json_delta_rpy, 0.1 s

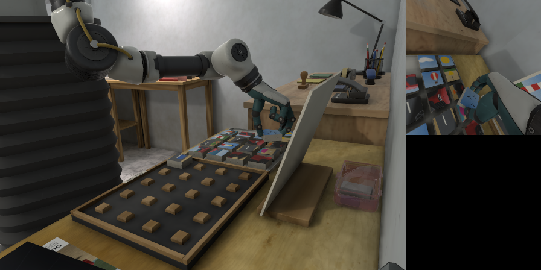R 465 -411 73, 0 -1 -100, 89 -46 0, 40, tips 15 19 124, 24 74 125, 6 74 125, -10 43 56, -22 42 51. Base. Camera -65 -925 292, 50 81 -29, 84 -54 -5

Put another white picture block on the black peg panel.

{"arm": {"position": {"x": -17.5, "y": -1.8, "z": -0.9}, "rotation": {"roll": 0.2, "pitch": -0.4, "yaw": 9.1}, "grip": 0.26}}
